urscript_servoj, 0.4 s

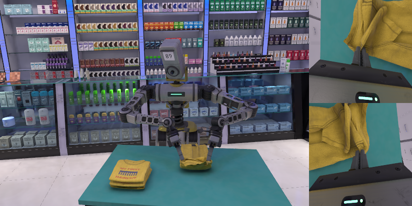R joints 72 19 -87 94 52 -60 -14, 508 51 77, 43 37 -82, 89 -1 46, 2. L joints 63 56 -75 109 62 -58 -39, 502 194 76, 44 -26 -86, -89 0 -46, 4. Torso joints 406. Base. Camera 1684 91 679, -96 -15 -24, -15 99 -3
servoj([1.2630, 0.3283, -1.5205, 1.6357, 0.9089, -1.0489, -0.2502]) # right
rq_move(250) # right
servoj([1.1077, 0.9845, -1.3162, 1.9001, 1.0769, -1.0201, -0.6839]) # left
rq_move(246) # left
set_torso([0.406])
set_base([0.000, 0.000, 0.0000])

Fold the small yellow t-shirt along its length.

servoj([1.2296, 0.3696, -1.5745, 1.8401, 0.5949, -1.1042, -0.0529]) # right
rq_move(255) # right
servoj([1.0156, 1.0953, -1.3129, 2.1127, 0.7826, -0.9353, -0.4999]) # left
rq_move(255) # left
